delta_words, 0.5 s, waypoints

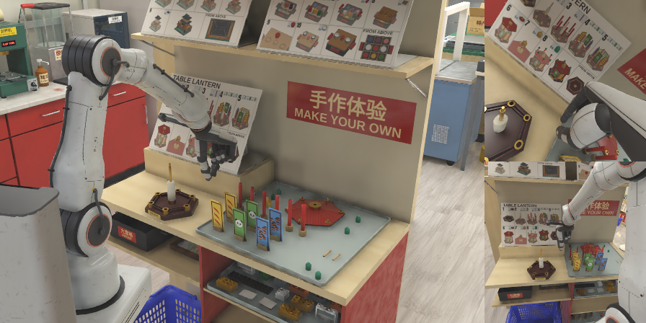R -100 689 1515, -1 100 -2, 52 2 86, 0, tips 22 50 176, 23 81 177, 9 62 105, -14 57 93, -30 56 84. Base. Camera 831, 0 39 92, 100 0 0

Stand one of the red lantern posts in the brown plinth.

R right 92 near 13 tipaway 1 ccw 18 open 6t499496500i498505501m500500501r500500501l500500500 B500500500
